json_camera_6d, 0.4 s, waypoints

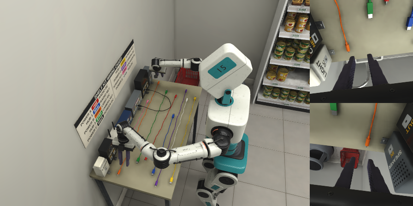R 44 -237 2077, 15 23 96, -96 -20 20, 32. L -186 367 1500, -3 90 44, 96 15 -25, 32. Base. Camera 1431, -6 -69 -72
{"right": {"position": [0.044, -0.237, 2.077], "rotation": [-0.240, 0.951, -0.193, -0.959, -0.201, 0.201], "gripper": 0.032}, "left": {"position": [-0.186, 0.367, 1.500], "rotation": [0.290, -0.412, 0.864, 0.957, 0.152, -0.248], "gripper": 0.032}, "base": [0.000, 0.000, 0.000]}

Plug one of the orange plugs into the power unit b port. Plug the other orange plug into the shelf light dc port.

{"right": {"position": [0.044, -0.237, 2.077], "rotation": [-0.240, 0.951, -0.194, -0.959, -0.201, 0.201], "gripper": 0.032}, "left": {"position": [-0.232, 0.389, 1.520], "rotation": [0.301, -0.398, 0.867, 0.953, 0.169, -0.253], "gripper": 0.032}, "base": [0.000, 0.000, 0.000]}
